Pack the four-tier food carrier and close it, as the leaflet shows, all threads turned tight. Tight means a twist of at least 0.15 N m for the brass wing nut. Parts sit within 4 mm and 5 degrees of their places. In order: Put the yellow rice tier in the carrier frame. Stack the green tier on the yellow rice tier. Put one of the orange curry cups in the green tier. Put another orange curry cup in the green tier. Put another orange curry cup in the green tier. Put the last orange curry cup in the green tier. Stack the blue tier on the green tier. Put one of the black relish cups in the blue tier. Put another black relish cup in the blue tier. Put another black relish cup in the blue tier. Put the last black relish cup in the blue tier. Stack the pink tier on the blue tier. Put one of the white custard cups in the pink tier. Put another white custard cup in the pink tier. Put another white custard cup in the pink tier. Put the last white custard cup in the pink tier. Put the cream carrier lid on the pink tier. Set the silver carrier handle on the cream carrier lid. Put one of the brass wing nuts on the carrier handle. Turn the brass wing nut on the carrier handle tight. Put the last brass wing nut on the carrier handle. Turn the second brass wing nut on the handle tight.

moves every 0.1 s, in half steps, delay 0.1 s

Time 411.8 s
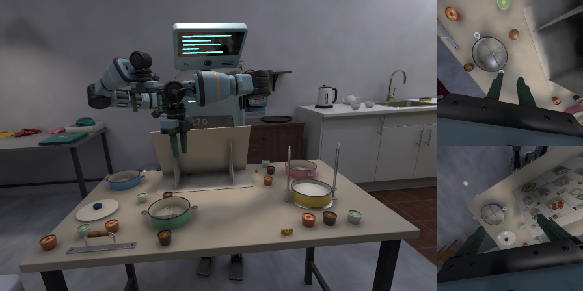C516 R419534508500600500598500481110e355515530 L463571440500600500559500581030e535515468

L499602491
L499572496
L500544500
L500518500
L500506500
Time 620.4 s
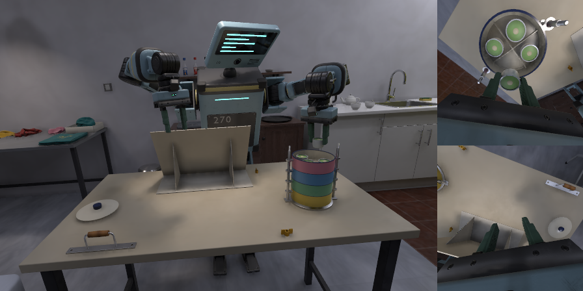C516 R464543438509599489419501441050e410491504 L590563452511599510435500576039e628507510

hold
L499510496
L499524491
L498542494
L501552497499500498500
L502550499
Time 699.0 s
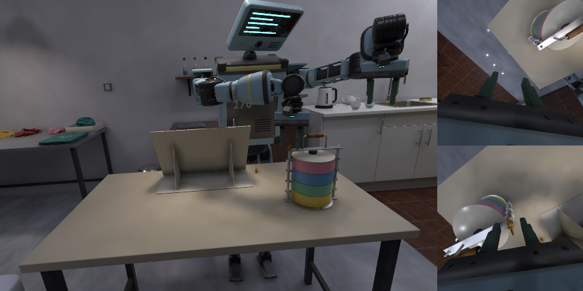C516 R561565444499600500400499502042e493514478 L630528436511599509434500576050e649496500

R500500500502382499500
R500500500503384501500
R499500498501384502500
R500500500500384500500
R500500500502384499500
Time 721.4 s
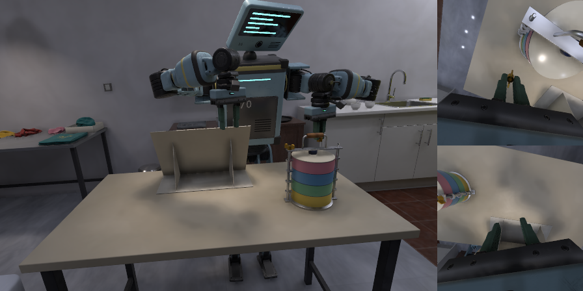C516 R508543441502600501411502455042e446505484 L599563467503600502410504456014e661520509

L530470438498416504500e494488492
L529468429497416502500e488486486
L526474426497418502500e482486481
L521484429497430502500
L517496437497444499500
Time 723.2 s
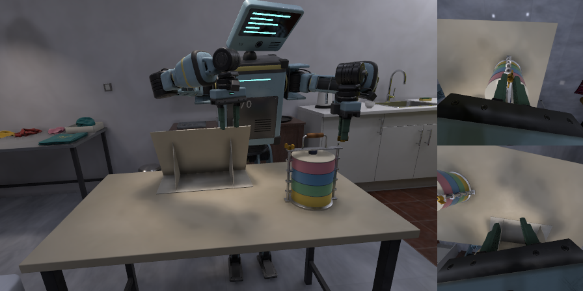C516 R508543442502600501411502455042e446505484 L605558444499600499486499401014e654518503

L494508502
hold
hold
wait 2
L499506498
L499512498499500503500
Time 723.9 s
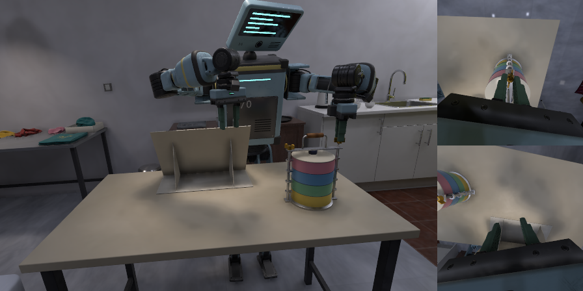C516 R508543442502600501411502455042e446505484 L604559444499600500486499401014e654519502

L500500500500500500500
hold
L499500498500500500500
hold
hold
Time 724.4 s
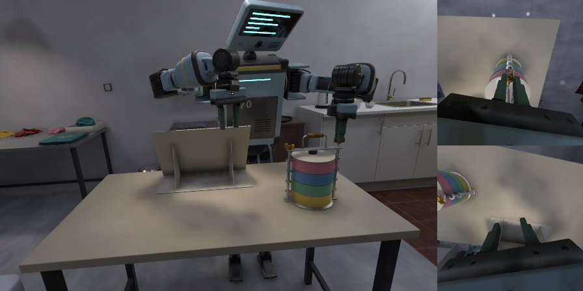C516 R508543442502600501411502455042e446505484 L604559444499600500486499401014e654519502

hold
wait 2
L499500498498500501500
L500502500
hold
hold
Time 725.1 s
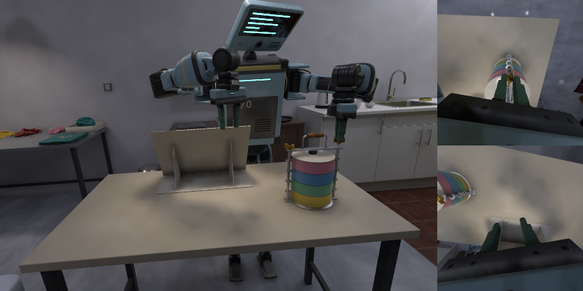C516 R508543442502600501411502455042e446505484 L604559444498600498486498401014e655519503

L499504503
L498504501
hold
L499504498
hold
L501502497
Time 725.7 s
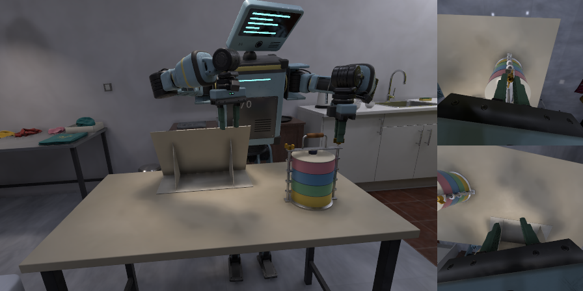C516 R508543442502600501411502455042e446505484 L604560444498600499486499401014e654519503

hold
L501502497500500500500
hold
L502502499
hold
L502502499
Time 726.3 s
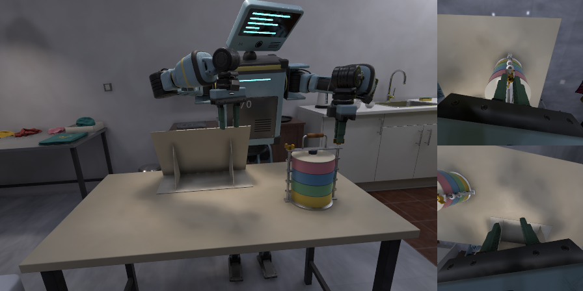C516 R508543442502600501411502455042e446505484 L604561444498600499486499401014e654520503

L500502500
hold
L499502498
L499502498
hold
L501502497
L502504499
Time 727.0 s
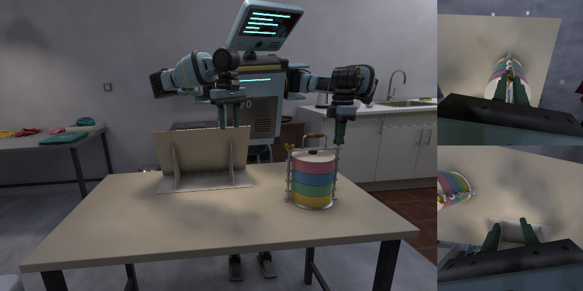C516 R508543442502600501411502455042e446505484 L604561444498600499486499401014e654520503

hold
hold
hold
L501502497
L501508497
L501510497
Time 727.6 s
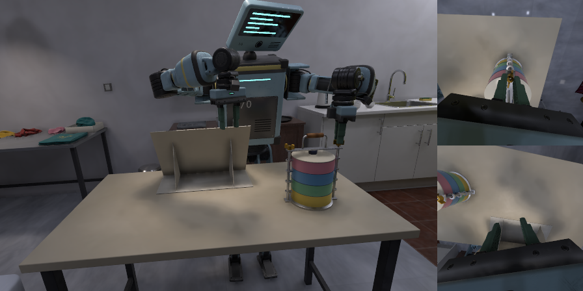C516 R508543442502600501411502455042e446505484 L604562444498600499486499401014e654520503

L500500500
hold
hold
hold
hold
hold
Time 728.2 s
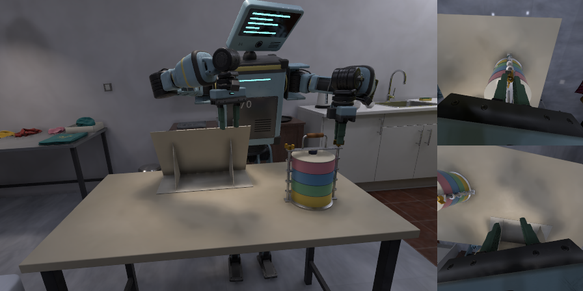C516 R508543442502600501411502455042e446505484 L604562444498600499486499401014e654520503

L501500497
hold
L502502496
hold
L503502498
L502502499
hold
L500502500
L499504498
hold
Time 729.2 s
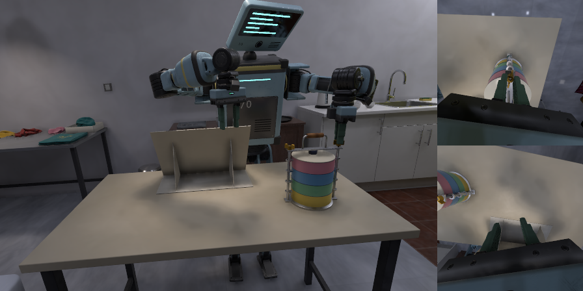C516 R508543442502600501411502455042e446505484 L604562444499600499486499401014e654520503

L498504497
hold
L499504496
hold
L502504496
hold
L503506498
L502506499
hold
L500506500
L499506498
hold
L498508497
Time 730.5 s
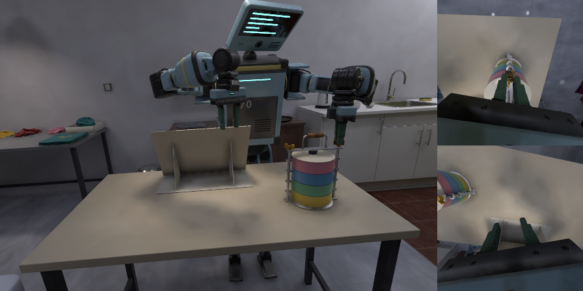C516 R508543442502600501411502455042e446505484 L604562444499600499486499401014e654520503

L499508498
L502506499
L499504498
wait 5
L499506498
L499510498
L499512498
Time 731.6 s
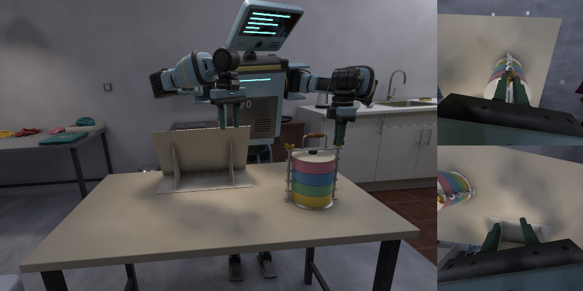C516 R508543442502600501411502455042e446505484 L604562444499600499486499401014e654521503

L499500498
hold
hold
hold
hold
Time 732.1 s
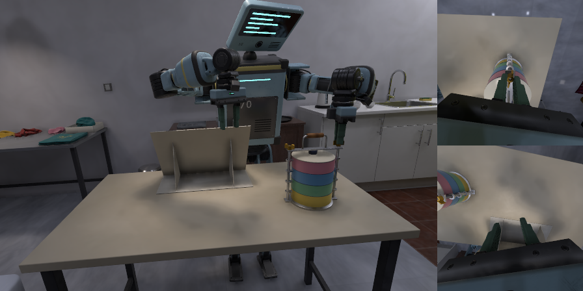C516 R508543442502600501411502455042e446505484 L604562444499600499486499401014e654521503

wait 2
L499502496
hold
L501502497
L502502499
L500502500
hold
L498502501
L497504499
L496504498
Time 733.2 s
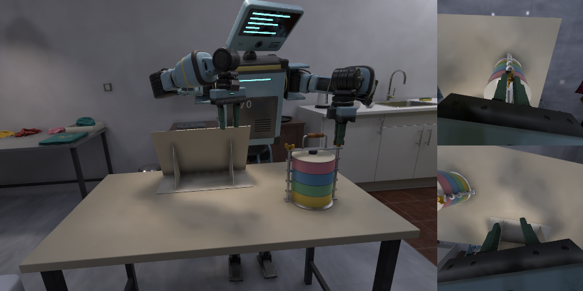C516 R508543442502600501411502455042e446505484 L604562444499600499486499401014e654521503

hold
L498504497
hold
L499504496
L501504497
hold
L502506499
L500506500
hold
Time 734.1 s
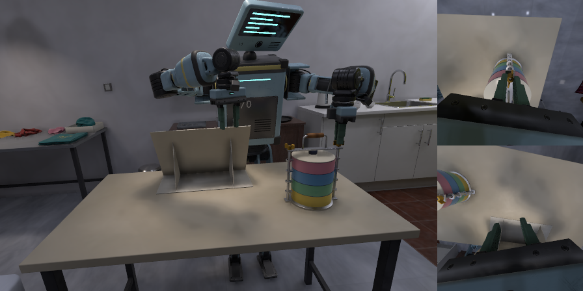C516 R508543442502600501411502455042e446505484 L604562444499600499486499401014e654521503

L498506501
L497506499
L496506498
hold
hold
L499508498
hold
L499500498
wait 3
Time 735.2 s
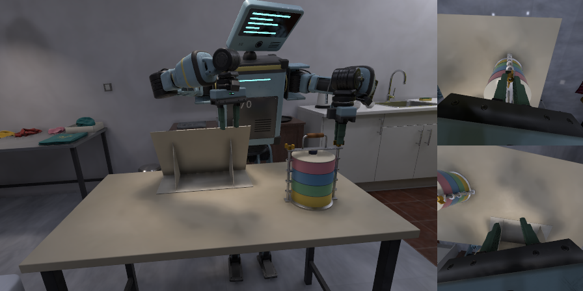C516 R508543442502600501411502455042e446505484 L604562444499600499486499401014e654521502

hold
hold
L500500500
L500502500
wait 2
L500502500500512500500
L500502500500530500500
L500502500499562498500
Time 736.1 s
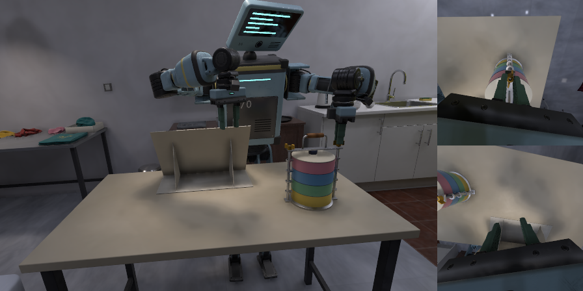C516 R508543442502600501411502455042e446505484 L604562444498600499475499403014e654521503

L499502498499594498500
L499502498499610498500
L498502497497614499500e502490499
L498502497497614499500
L498502497497612499500
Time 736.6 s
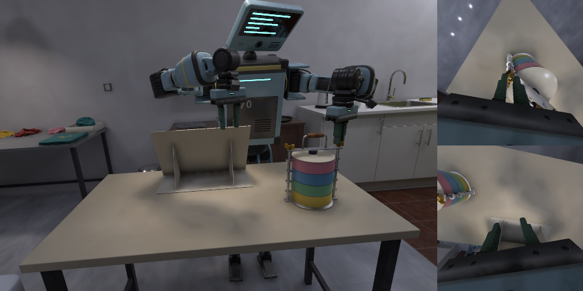C516 R508543442502600501411502455042e446505484 L604562444499600500405499468014e654519502

L497502495497612499500
L497502495497608499500
L495502496497582499500e500492500
L495502496497552499500
L493502497498540501500
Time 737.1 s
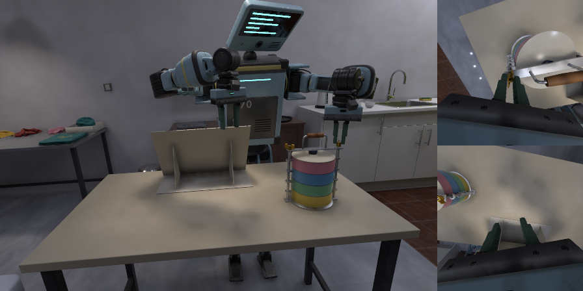C516 R508543442502600501411502455042e446505484 L604562444499600500413499549014e654518502

L493502497498538501500
L493502497498538501500
L493502497498538501500
L493502497498538501500
L492502498498538501500
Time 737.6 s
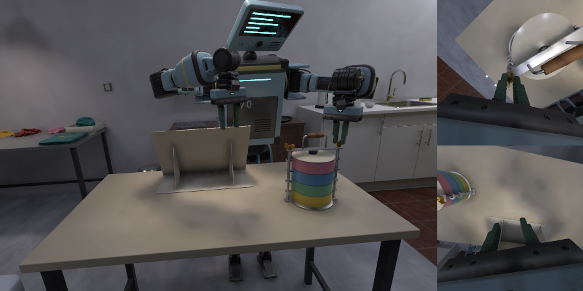C516 R508543442502600501411502455042e446505484 L604562444499600500436499577014e654518502

L492502498497538499500
L492502498498538501500
L492502498498536501500
L493502500498542501500
L491502501498570501500e501494502
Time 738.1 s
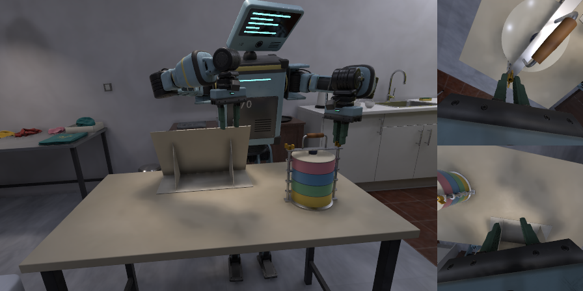C516 R508543442502600501411502455042e446505484 L604562444499600500468500595014e654518502

L491502501498598501500e501492502
L491502501498610501500e500496500
L492502503498614501500e502498499
L492502503498614501500e503498501
L492502503498606501500e501500502
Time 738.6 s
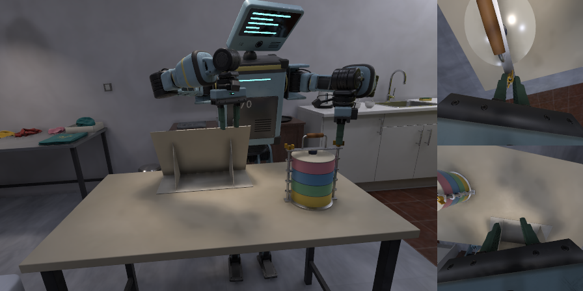C516 R508543442501600501411502455042e446505484 L604562444499600500563501578014e654516502

L492502503498566501500e501500502
hold
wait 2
L498500501500500500500
hold
hold
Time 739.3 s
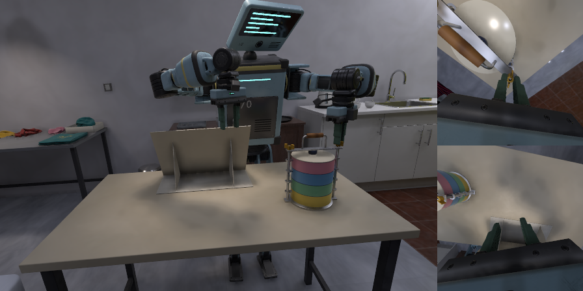C516 R508543442502600501411502455042e446505484 L604562444500600499583501556014e655516503

hold
L500500500500500500500
hold
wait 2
L500500500500498500528
L497500502500496500500
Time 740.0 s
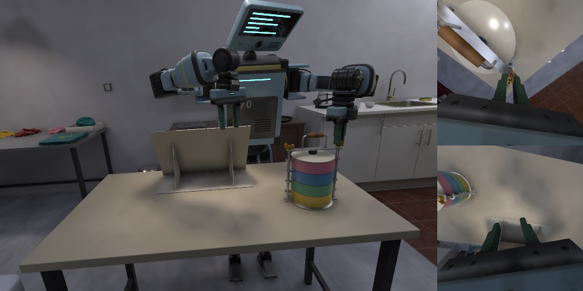C516 R508543442502600501411502455042e446505484 L604562444500600499583501556021e655516503

L494502502501486502500
L496502501501446502500
L500502500501404502500
L502500499501386502500
L502500499501384502500e501500502
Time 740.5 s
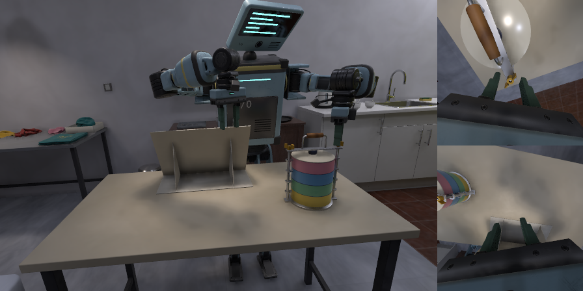C516 R508543442502600501411502455042e446505484 L603562444499600499534501594042e654518502

L500500500501384502500
L502500499500384500500
L502502499501384502500
L500500500501384502500e500500500
L502500499501382502500
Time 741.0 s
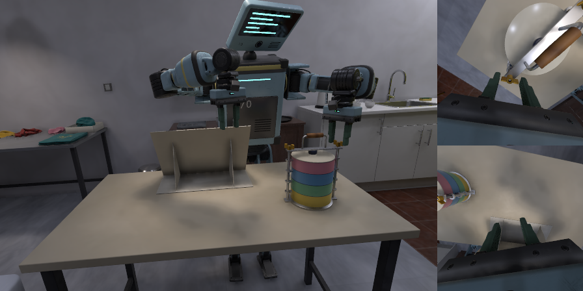C516 R508543442502600501411502455042e446505484 L604562444499600499431500573042e654518503

L502500499501382502500
L500500500501384502500
L500500500503384501500e499502498
L500500500501384502500
L500500500501392502500
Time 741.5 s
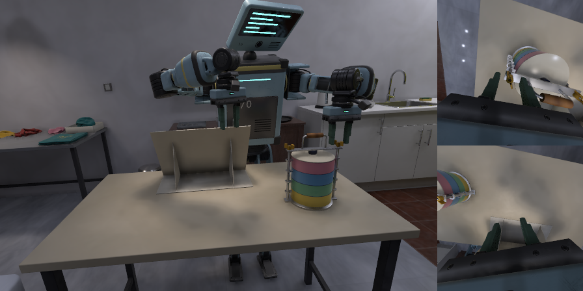C516 R508543442502600501411502455042e446505484 L604562444500600499404500471042e654520502

L500500500500432500500
L500500500500476500500
hold
hold
L500500500500504500460
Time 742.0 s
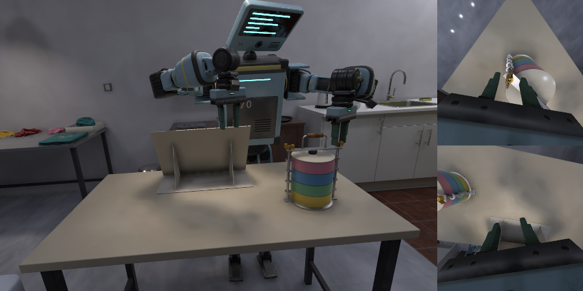C516 R508543442502600501411502455042e446505484 L604562444500600499418499443042e654520502

L500500500500516500460
L500500500500556500463
L500500500499596498500e503490501
L500500500499612498500
L500500500499616498500
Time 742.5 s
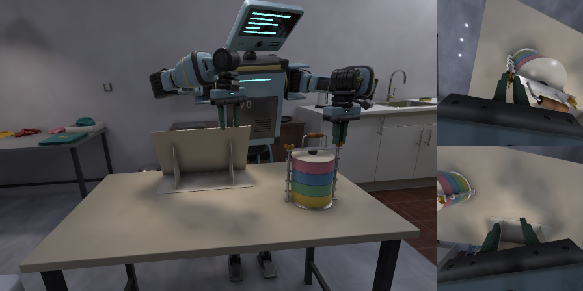C516 R508543442502600501411502455042e446505484 L604562444500600499400500502013e654519502

L500502500501618497500
L500502500501616497500e500492500
L502502499499616498500
L502502499499612498500
L502502499499584498500
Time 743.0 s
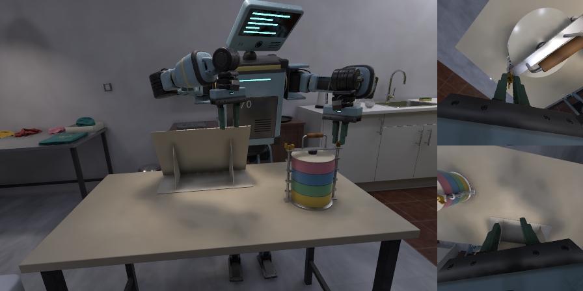C516 R508543442502600501411502455042e446505484 L604562444499600500457500590013e654518502

L502502499499554498500
L502502499499540498500
L502502499499538498500
L502502499499538498500e501492502
L502502499499540498500
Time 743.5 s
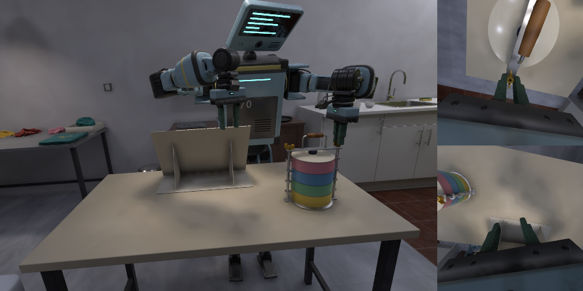C516 R508543442502600501411502455042e446505484 L604562444499600500499500600013e654518502

L502502499499566498500
L502502499497598499500
L502502499497614499500
L502502499499610498500e503494501
L502502499499572498500
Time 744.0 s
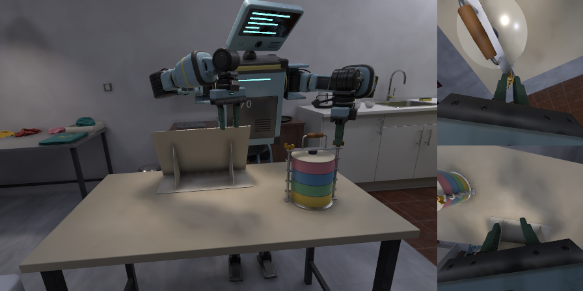C516 R508543442502600501411502455042e446505484 L604562444500600500575500566013e654517502

hold
hold
hold
L502502499500496500528
L502502499500486500500
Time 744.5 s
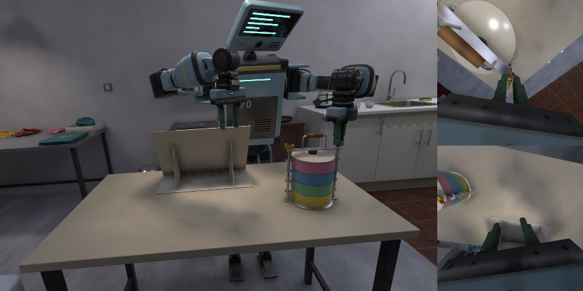C516 R508543442502600501411502455042e446505484 L604563444500600500582500557023e654517502

L499500498498446501500
L500498500500404500500
L500500500500388500500e500500500
L497500499500384500500
L500500500501384502500
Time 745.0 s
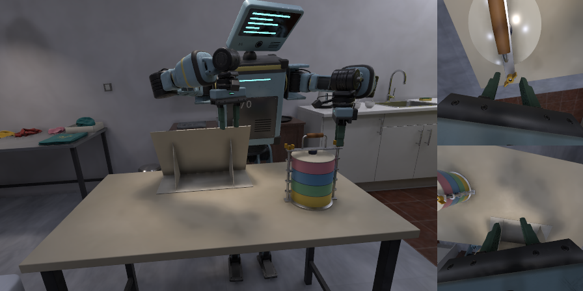C516 R508543442502600501411502455042e446505484 L604563444500600499513501599041e654517502

L500500500501384502500
L500500500501384502500e500500500
L500500500500382500500
L500500500500382500500
L498500501501384502500
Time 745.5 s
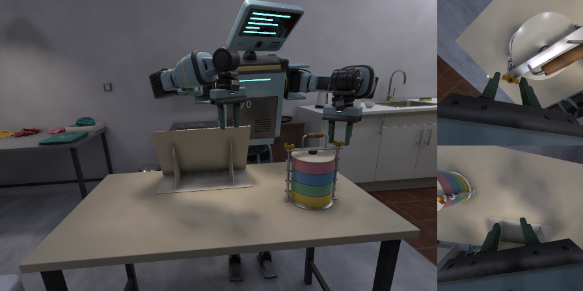C516 R508543442502600501411502455042e446505484 L604563444500600500417500556041e654519502

L500500500499384503500e501502502
L500500500500384500500
L500500500501384502500
L500502500501392502500
L500500500500432500500
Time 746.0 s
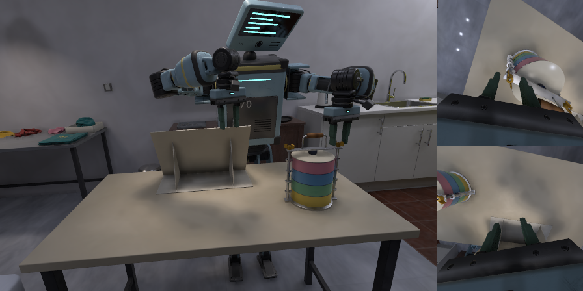C516 R508543442502600501411502455042e446505484 L604563444500600500412500453041e654520502

L500500500500476500500
hold
L500500500
L500500500500502500460
L500500500500504500460
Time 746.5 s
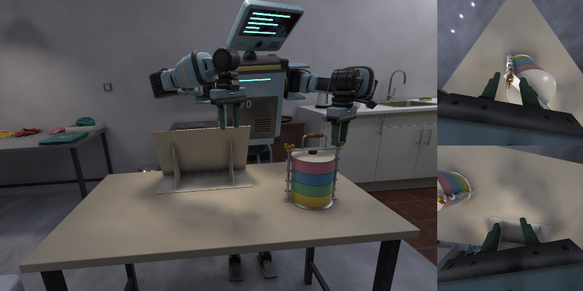C516 R508543442502600501411502455042e446505484 L604563444500600500417500444037e654521502

L500500500500514500463
L500500500500554500500e503492501
L500500500499596498500
L500500500499614498500
L500500500499610498500
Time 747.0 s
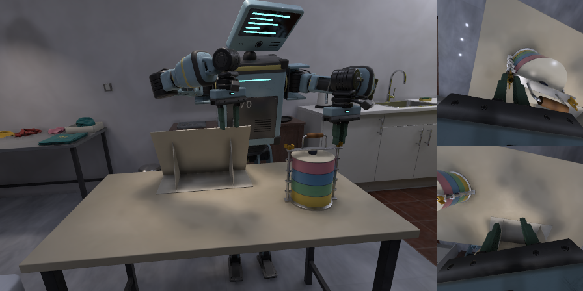C516 R508543442502600501411502455042e446505484 L604563444500600499400500503013e654520502

L500500500500584500500
L500500500500554500500e500492500
L500500500499540498500
L500500500499538498500
L500500500500538500500
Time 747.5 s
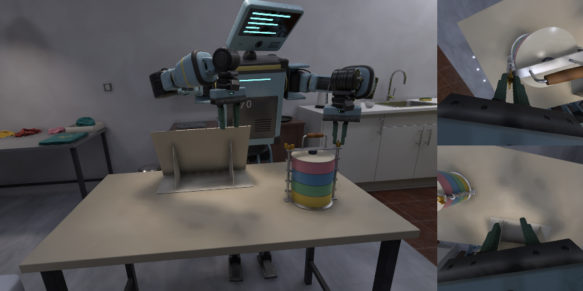C516 R508543442502600501411502455042e446505484 L604563444499600499417500556013e654519503

L500500500500542500500
L500500500499568498500
L500500500499598498500
L500500500499612498500e502490499
L502500499498612497500
